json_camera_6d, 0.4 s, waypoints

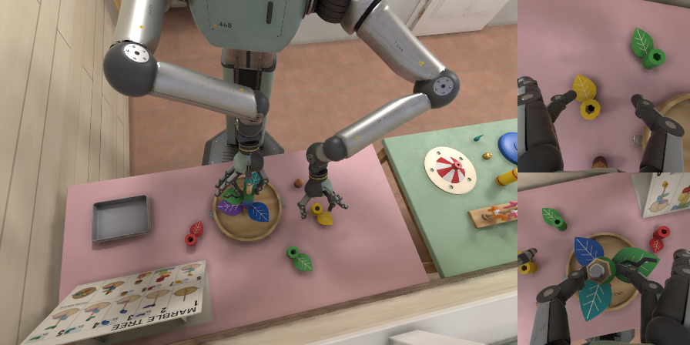R -34 58 875, -3 84 54, -99 3 -10, 33, tips 0 -28 144, 23 98 133, 0 23 146, -23 98 133. L 209 138 965, 10 83 55, -96 23 -17, 83, tips 0 52 145, 23 -98 133, 0 -49 146, -23 -101 130. Base. Camera 1790, 7 -40 -91
{"right": {"position": [-0.034, 0.058, 0.875], "rotation": [0.099, 0.544, -0.833, -0.995, 0.027, -0.100], "gripper": 0.033, "thumb": [0.000, -0.028, 0.144], "index": [0.023, 0.098, 0.133], "middle": [0.000, 0.023, 0.146], "ring": [-0.023, 0.098, 0.133]}, "left": {"position": [0.209, 0.138, 0.965], "rotation": [0.272, 0.511, -0.815, -0.957, 0.234, -0.172], "gripper": 0.083, "thumb": [0.000, 0.052, 0.145], "index": [0.023, -0.098, 0.133], "middle": [0.000, -0.049, 0.146], "ring": [-0.023, -0.101, 0.130]}, "base": [0.000, 0.000, 0.000]}

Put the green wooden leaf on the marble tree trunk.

{"right": {"position": [-0.030, 0.040, 0.832], "rotation": [0.091, 0.543, -0.835, -0.995, 0.024, -0.094], "gripper": 0.018, "thumb": [0.000, 0.000, 0.134], "index": [0.023, 0.088, 0.140], "middle": [0.000, -0.020, 0.122], "ring": [-0.023, 0.088, 0.140]}, "left": {"position": [0.173, 0.185, 0.928], "rotation": [0.256, 0.524, -0.813, -0.963, 0.214, -0.166], "gripper": 0.083, "thumb": [0.000, 0.052, 0.145], "index": [0.023, -0.102, 0.129], "middle": [0.000, -0.049, 0.146], "ring": [-0.023, -0.102, 0.130]}, "base": [0.000, 0.000, 0.000]}
